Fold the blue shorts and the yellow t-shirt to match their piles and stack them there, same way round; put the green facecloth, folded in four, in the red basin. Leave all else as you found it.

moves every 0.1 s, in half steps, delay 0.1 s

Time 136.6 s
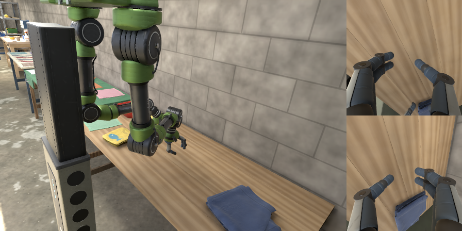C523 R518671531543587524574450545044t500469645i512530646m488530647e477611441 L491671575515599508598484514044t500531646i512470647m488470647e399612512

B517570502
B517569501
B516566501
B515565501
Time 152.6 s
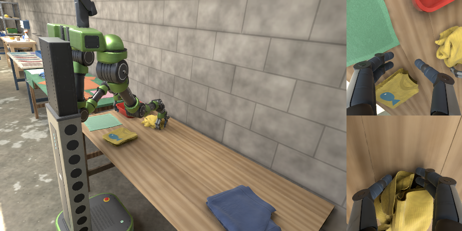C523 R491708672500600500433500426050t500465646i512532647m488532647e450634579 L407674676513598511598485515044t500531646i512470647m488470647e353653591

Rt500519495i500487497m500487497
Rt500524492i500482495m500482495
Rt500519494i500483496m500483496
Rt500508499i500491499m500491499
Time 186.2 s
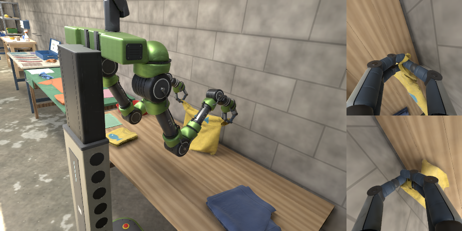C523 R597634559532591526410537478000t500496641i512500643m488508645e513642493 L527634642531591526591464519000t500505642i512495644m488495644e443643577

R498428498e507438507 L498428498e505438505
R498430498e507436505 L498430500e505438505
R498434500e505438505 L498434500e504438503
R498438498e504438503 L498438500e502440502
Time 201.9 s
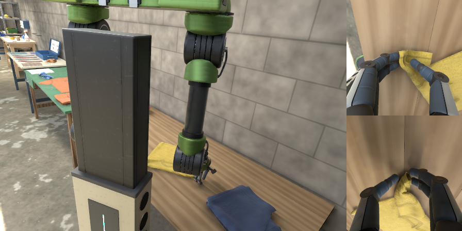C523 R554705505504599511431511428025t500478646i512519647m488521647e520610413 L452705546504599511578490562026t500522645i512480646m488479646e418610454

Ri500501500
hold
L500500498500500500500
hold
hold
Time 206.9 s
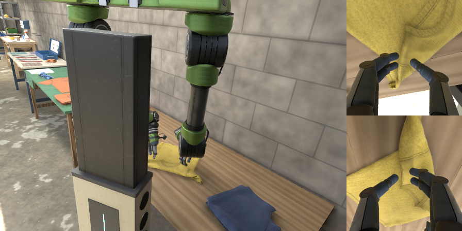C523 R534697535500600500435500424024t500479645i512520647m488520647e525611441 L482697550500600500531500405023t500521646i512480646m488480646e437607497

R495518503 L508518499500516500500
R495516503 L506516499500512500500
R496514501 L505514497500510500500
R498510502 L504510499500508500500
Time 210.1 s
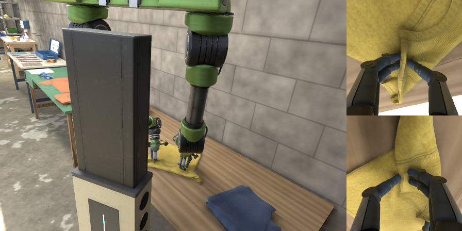C523 R533707536500600500435500424008t500488643i512513645m488514645e524610447 L484707550500600500520500402008t500511642i512486644m488486645e444602506

R502500502t500508497i500492497m500492498 L498500502t500489495i500511496m500511496
R502502502t500506498i500493498m500494499 L498500502t500492497i500509497m500509497
R504502503t500508497i500492497m500492498 L498502502t500491496i500509497
R504504503t500511495i500489496m500490496 L499502504t500491496m500510497
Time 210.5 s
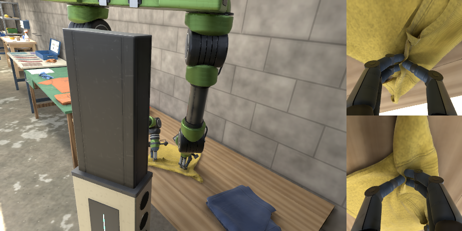C523 R533708537500600500435500424000t500494641i512508644m488508644e524610447 L484707551500600500520500402000t500504640i512492643m488492643e444602507

R504504503t500513493i500488495m500488495 L499502504t500488494i500511495m500512495
R504502503t500514493i500487495m500487495 L499500506t500487494i500513495m500513495
R504502503t500516492i500485494m500486494 Lt500485492i500514494m500514493
R504502501t500517490i500484493m500485493 L497500504t500484491i500515493m500515493
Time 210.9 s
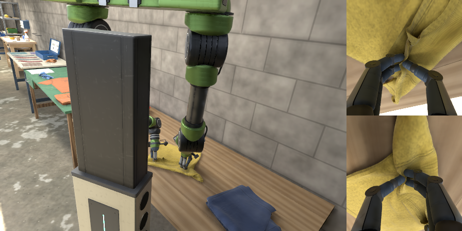C523 R534708537500600500435500424000t500494641i512507644m488508644e524610448 L484708552500600500520500402000t500504640i512492644m488492644e444601509

R504504501t500518490m500484493 L497502504t500483491i500515493m500516493
Ri500484492
Lt500483490m500516492
Lt500482490i500516493
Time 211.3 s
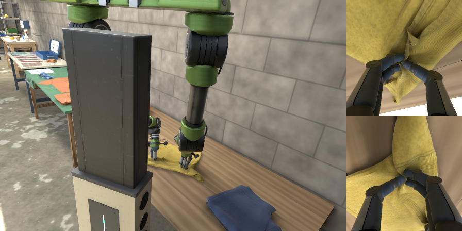C523 R534708538500600500435500424000t500494641i512507644m488507644e525610449 L484708553500600501520501402000t500504641i512493644m488493644e445601510

Rm500484492
R500502498
Li500516492
hold
L498502498
hold
hold
R501504496
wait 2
R501498496 L498496498
R501490494502502500500 L498490498502500500500
R499478492 L499480496502500498500
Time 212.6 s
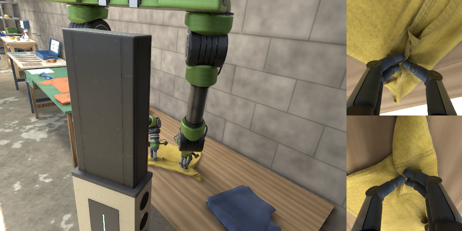C523 R534707538500600500435500424000t500494641i512507644m488507644e525610449 L484708553500600501520501402000t500504641i512493644m488492644e445601510

R498466488504500499500 L497470491505500497500m500517492
R495458483507500497500i500484492 L494460487507500497500
R492456476509500495500 L493458483507500497500
R490456470509500495500 L491456478509500497500
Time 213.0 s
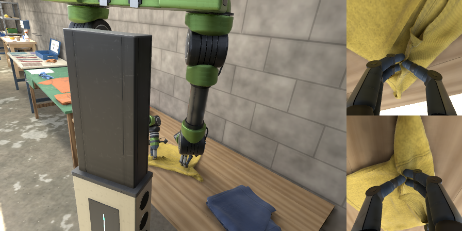C523 R534703537501600502435502424000t500494641i512507644m488507644e525611444 L483703552501600503520503402000t500504641i512493644m488493645e441604504

R487458466509500497500 L490458474509500497500
R486458459509500497500 L485460467509500497500
R481460453509500497500 L482460463509500497500
R478460446509500497500 L477460454509500495500
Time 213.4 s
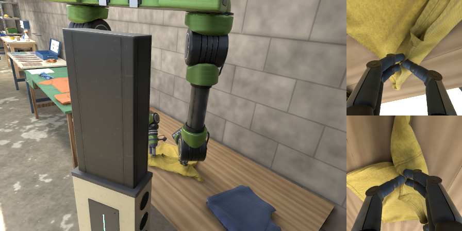C523 R532696532503600507435507424000t500494641i512506644m488507644e525611435 L482697548503600507520507402000t500504641i512493644m488493645e436608494

R477464440509500495500 L475462450509500495500
R478470446 L477468452509500497500
R483478455507500497500 L482476463
R488486472 L490484476504500499500
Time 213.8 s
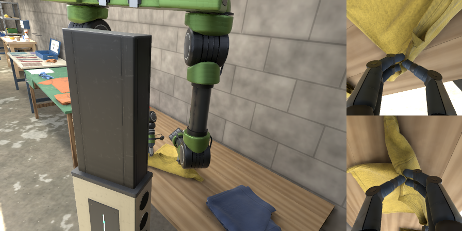C523 R529691523505599511435512425000t500494641i512506644m488507644e526611423 L478692541505599512520511403000t500504641i512493644m488493645e429611482

hold
hold
hold
hold
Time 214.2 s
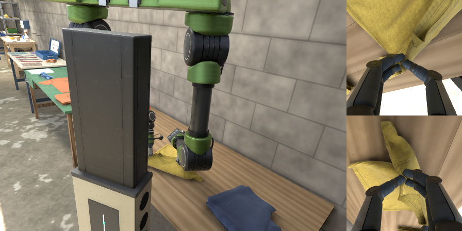C523 R528690521505599513435513425000t500494641i512506644m488507644e527611419 L478690540505599513520512403000t500504641i512493644m488493645e427611479

hold
R497498491 L494500487
R495500483 L488502476504500499500
R488502472 L480508458506500499500
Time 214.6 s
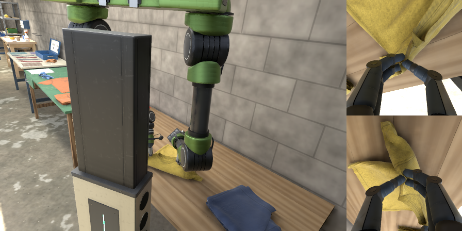C523 R528690521505599513435513425000t500494641i512506644m488507644e527611419 L477690539505599513520512403000t500504641i512493644m488493645e426611478

R483506463 L472514445509500497500
R480508456 L469520437509500497500
R479514452 L468524434509500497500
R479518450 L471528437509500497500
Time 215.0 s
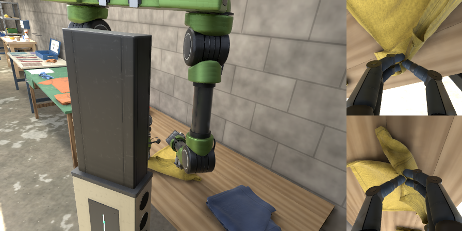C523 R525691515505599513435513425000t500494641i512506644m488507644e528610416 L474692531506598517520515403000t500504641i512493644m488493645e422611470

R479524450498500500500 L473534441509500497500
R479530450496500501500 L474542445507500497500
R479536452 L475546450
R482536457496500501500 L480544458504500499500
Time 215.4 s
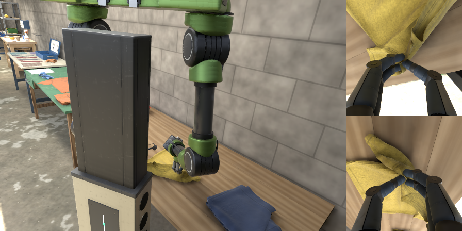C523 R522695508505599512435512425000t500494641i512506644m488507644e531609412 L470698522508597521521519404000t500504641i512493644m488493645e416611462

R487530466496500501500 L485536469
R491520478 L489524480
hold
hold
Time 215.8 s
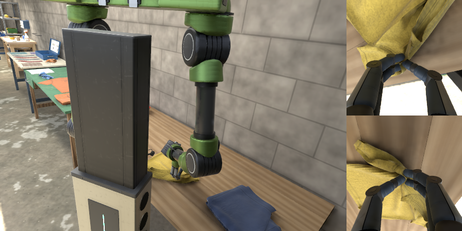C523 R520699503504599510435510425000t500494641i512506644m488507644e532609410 L468703518508597522521520404000t500504641i512493644m488493645e413610459

hold
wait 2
R500498500t500508496i500494497m500494497
R500498500498498502500t500488502i500512501m500511501
R502496502t500473504i500525502m500524502
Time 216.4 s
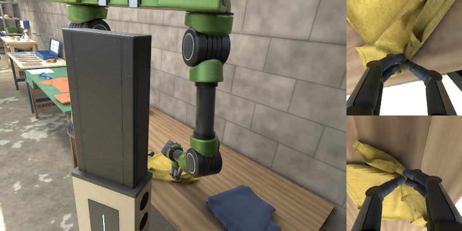C523 R520700503504599510435510425000t500494641i512507644m488507644e532609411 L467704518508597522521520404000t500504641i512493644m488493645e413610459

R502496502498496502500t500471504i500527502m500526502
R502494502498496502500t500480503i500518502m500518502
R502492502496496501500t500492501m500508501
R502490500496496501500
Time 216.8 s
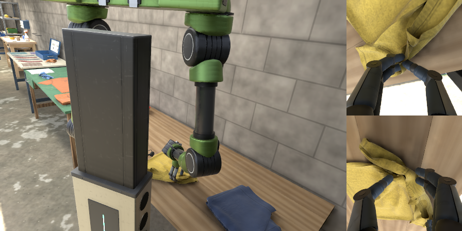C523 R520699503503600508436508423049t500466646i512532646m488532646e532609411 L467704518508597522521520404000t500504641i512493644m488493645e413610459

R504486499496494501500
R507480497496494501500
R509472493496494501500
R512464490496494501500
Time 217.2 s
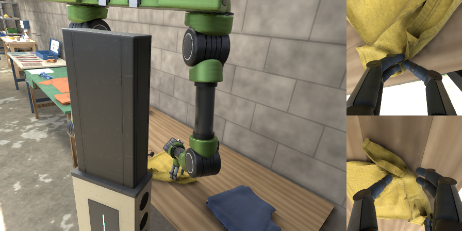C523 R521697503502600506439506421050t500466646i512533647m488533647e531609410 L467704518508597522521520404000t500504641i512493644m488493645e413610459

R510466487496496501500
R510470489496496501500
R505480493
hold
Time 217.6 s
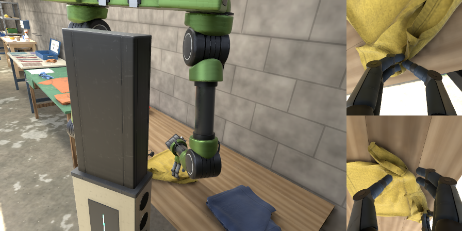C523 R523692502501600504440504420050t500466646i512533647m488533647e531608407 L467704518508597522521520404000t500504641i512493644m488493645e413610459

hold
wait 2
R491500503
R483500507498498500500
R467502515498496500500
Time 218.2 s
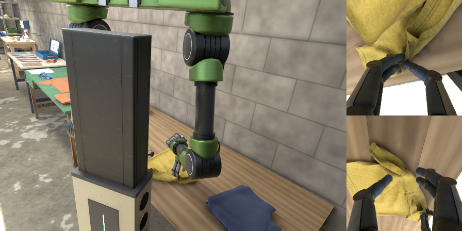C523 R523691501501600503441503419050t500466646i512533647m488533647e531608406 L467704518508597522521520404000t500504641i512493644m488493645e413610459

R455506519496494501500
R450510523496494501500
R450514521496494501500
R457516518
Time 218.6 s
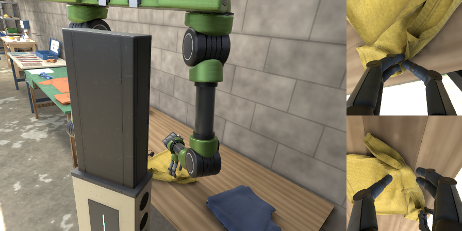C523 R517692504501600501443502418050t500466646i512533647m488533647e531609411 L467704518508597522521520404000t500504641i512493644m488493645e413610459

R465520515
R474522512
R480526509
R485532506
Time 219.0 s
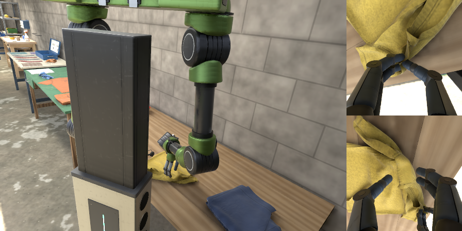C523 R511695507501600500444500417050t500466646i512533647m488533647e531610416 L467704518508597522521520404000t500504641i512493644m488493645e413610459

R487536504
R491532503
R494526501
hold
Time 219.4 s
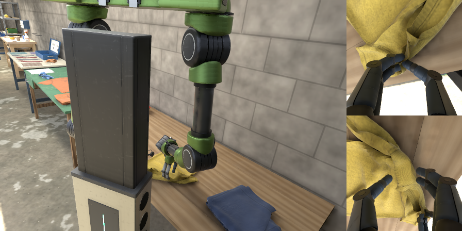C523 R509700508500600500444500417050t500466646i512533647m488533647e530611420 L467704518508597522521520404000t500504641i512493644m488493645e413610459

hold
R500502498
hold
hold
hold
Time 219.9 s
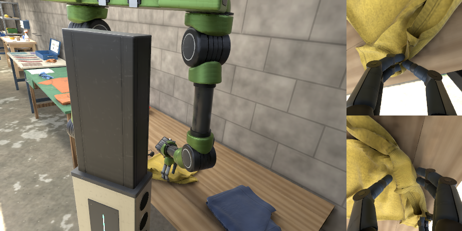C523 R509702508500600500444500417050t500466646i512533647m488533647e529611421 L467704518508597522521520404000t500504641i512493644m488493645e413610459

R498502498500498500500t500501500i500499500m500499500
R497502495t500506499i500496499m500496499
R497504495t500504500i500496500m500496500
R497502493t500507498i500494499m500494499
Rt500515496i500488498m500488498
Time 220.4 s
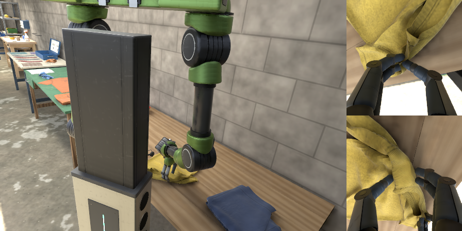C523 R509703508500600500445500417043t500470645i512530646m488530646e529611421 L467704518508597522521520404000t500504641i512493644m488493645e413610459

R497500495t500501500i500499500m500499500
R497498495t500509498i500492499m500492499
R497498495t500517494i500486496m500486496
R497498493t500522492i500482495m500482495
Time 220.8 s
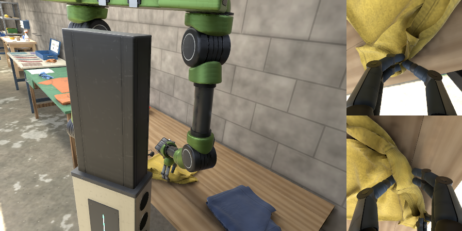C523 R508703507500600500445500416026t500479643i512522645m488523646e530611420 L467704518508597522521520404000t500504641i512493644m488493645e413610459

Ri500486496m500485496
R499498496t500506499i500493499m500493499
R499496496t500500503i500498501m500498501
R497494495t500497504i500501502m500501502
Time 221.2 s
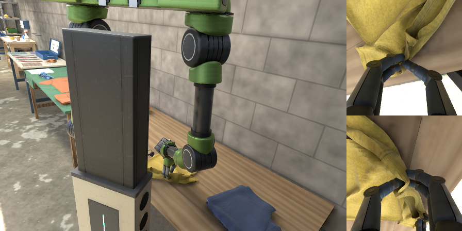C523 R508703506500600500445500416000t500494639i512509643m488509643e530611420 L467704518508597522521520404000t500504641i512493644m488493645e413610459

R497494495t500492505i500505503m500505503
R497494495t500488505i500507503m500507503
R497496495t500492503i500505502m500505502
R497496493t500496502m500502501
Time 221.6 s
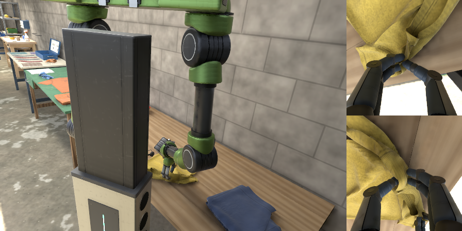C523 R508702506500600500445500417012t500485644i512514646m488515646e530611420 L467704518508597522521520404000t500504641i512493644m488493645e413610459

R497496493
R497494495t500506498i500495499m500495499
R497494495t500515494i500489496m500489496
Rt500523488i500482492m500482492
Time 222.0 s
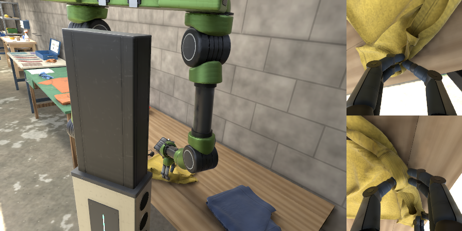C523 R507701505500600500445500417010t500486645i512513646m488513646e531611419 L467704518508597522521520404000t500504641i512493644m488493645e413610459

R499496496t500521488i500483492m500482492
Rt500513493i500488495m500488495
Rt500511495i500490496m500490496
Rt500509496i500491497m500491497
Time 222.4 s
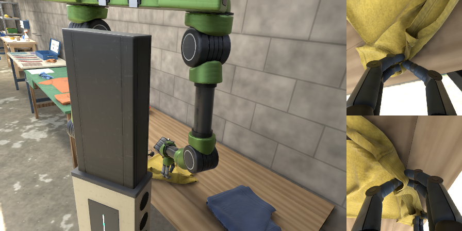C523 R507701505500600500445500416000t500494641i512508644m488507644e531611419 L467704518508597522521520404000t500504641i512493644m488493645e413610459

Rt500516491i500486494m500486494
hold
Rt500518489i500484492m500484492
Rt500519489
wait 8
R500492498 L500492500
R500482498502500500500 L502484500502500498500
R500472500506500499500 L502472502
R502462500509500497500 L503462505503500496500
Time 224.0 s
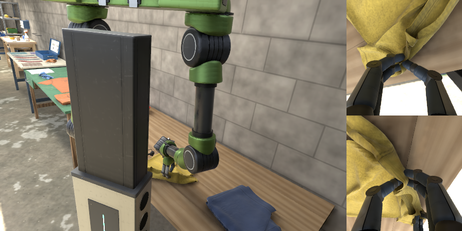C523 R507699505500600501445501417000t500494641i512507644m488507644e531610418 L467703518508597523521521404000t500504641i512493644m488493645e413610458

R504452503511500496500 L505452509505500497500
R507442505513500494500 L506442513507500497500
R509434505515500494500 L507434517509500497500
R513426510519500493500 L511426522509500495500
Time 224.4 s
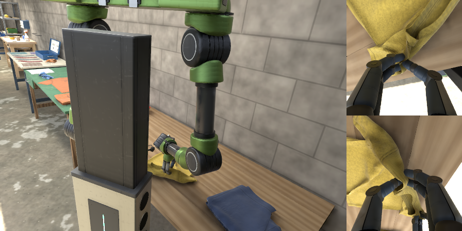C523 R508693506502600505445506417000t500494641i512507644m488507644e533610415 L468697519510596524521522405000t500504641i512493644m488493645e411610456

R516420517522500491500 L512418528511502494500
R520416525524500492500 L515412535515502494500
R522414538524500490500 L518410543519502493500
R527414549524500490500 L523410550523502494500
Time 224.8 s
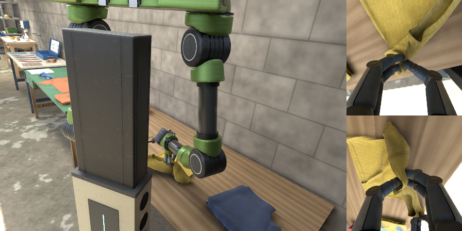C523 R510680509506598517446518418000t500494641i512507644m488507644e536609411 L470683524513594531521528406000t500504641i512493644m488493645e410609455

R529416559524500490500 L526410557526504492500
R532416566526500490500 L527412563526504492500
R534418570524500490500 L526414565526504492500
R534418570524502492500 L528416567526504492500
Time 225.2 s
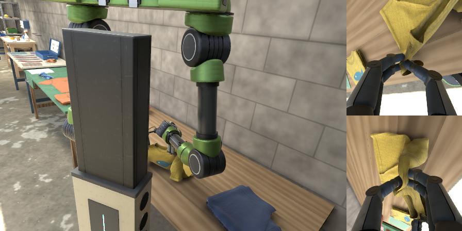C523 R515667518511595530447531421000t500494641i512507644m488507644e535609410 L474669533518589542521539410000t500504641i512493644m488493645e410609455

R532420570520502491500 L528416567525504494500
R532418568519500493500 L528416569523504494500
R532418568515500492500 L530416567523502494500
R532418566515500494500 L528416567521502495500
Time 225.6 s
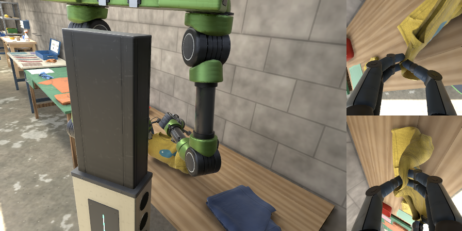C523 R520655529515591539448541425000t500494641i512507644m488507644e532609413 L479656544522582553521549415000t500504641i512493644m488493645e413610459

R532418568513500494500 L530416567519502495500t500481489
R532418568513500494500 L530416567519502495500
R532420568513500494500 L530416569517502495500
R532422568511500496500 L530418569517502495500
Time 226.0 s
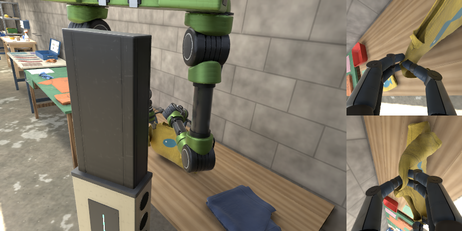C523 R525643540517587545449548428000t500494641i512507644m488507644e529611418 L483644555525576561521557420000t500504641i512493644m488493645e418611465

R532424570511500496500 L531420572515502496500
R531426572511500496500 L531424572515502496500
R533430574513500496500 L533428574515500496500
R533434574513502496500 L533432576515500496500
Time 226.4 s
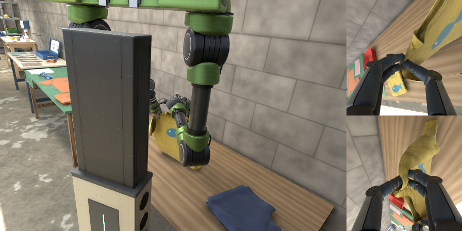C523 R530631552519584550451553431000t500494641i512507644m488507644e526611427 L488631566527570566522562425000t500504641i512493644m488493645e424611474

R535438576513500496500 L534436578512502498500
R534440578511500494500 L534438582512502498500
R534442582511500494500 L533440584512502498500
R535446584511500494500 L535442586512502498500
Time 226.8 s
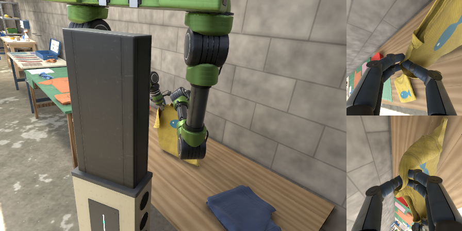C523 R535622564521581555452558434000t500494641i512507644m488507644e524611437 L493622579528565570522567429000t500504641i512493644m488493645e431610485

R535448586513500496500 L535446586510502500500
R535450584513500496500 L535448586510502500500
R534454580513500496500 L533452584508502499500
R533458576511500496500 L532458578508502499500
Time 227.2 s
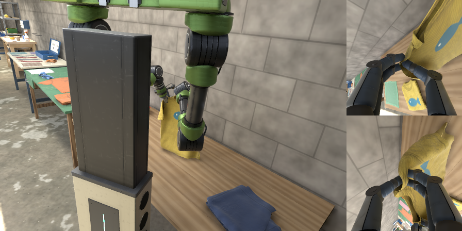C523 R540615576523577559453562437000t500494641i512507644m488507644e524610450 L498615591529562573522570432000t500504641i512493644m488493645e438607496

R528464569511500496500 L529464571508502499500
R525470563 L525468563
R520476552509500497500 L520474554506502501500
R518480543507500497500 L517478545
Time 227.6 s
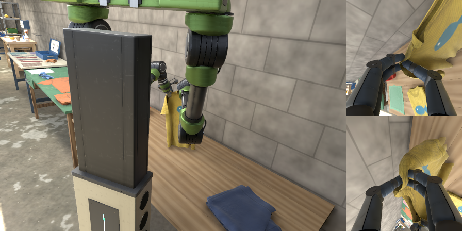C523 R545609589525573563454567441000t500494641i512507644m488507644e524607459 L503608604530558575521573435000t500504641i512493644m488493645e443603506

R515484535 L515484537
R512486526504500499500 L510486528502500500500
R508492515
L503494507
